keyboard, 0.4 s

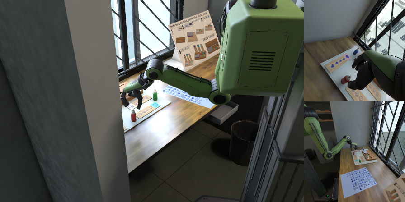R -100 702 995, -1 100 0, -91 0 41, 44, tips 15 17 124, 24 76 126, 7 76 125, -10 40 66. Base. Camera 1552, -1 57 82, 100 2 0

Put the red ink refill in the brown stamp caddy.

> f37 q1
